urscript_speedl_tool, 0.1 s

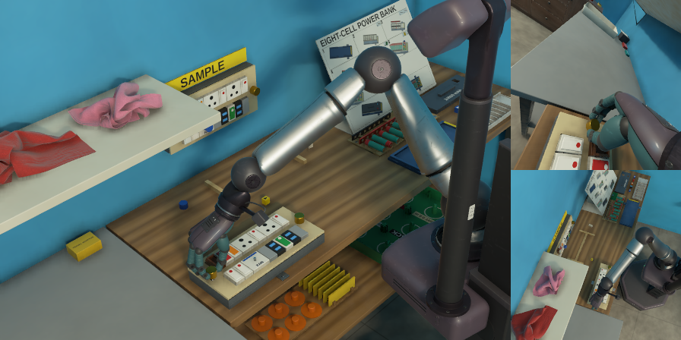R -155 1082 1166, 0 100 0, -88 0 -47, 18, tips 15 31 124, 24 63 125, 6 64 125, -10 43 56, -22 42 51. Base. Camera 1148, -3 57 82, 100 5 0

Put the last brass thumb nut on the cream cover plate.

speedl(in_tool([0.001, -0.003, 0.012, 0.00, 0.00, 0.00]), a=5)
rq_move(247)
set_thumb([0.000, 0.000, 0.000])
set_index([0.000, 0.000, 0.000])
set_middle([0.000, 0.000, 0.000])
set_ring([0.000, 0.000, 0.000])
set_little([0.000, 0.000, 0.000])
set_base([0.000, 0.000, 0.00])
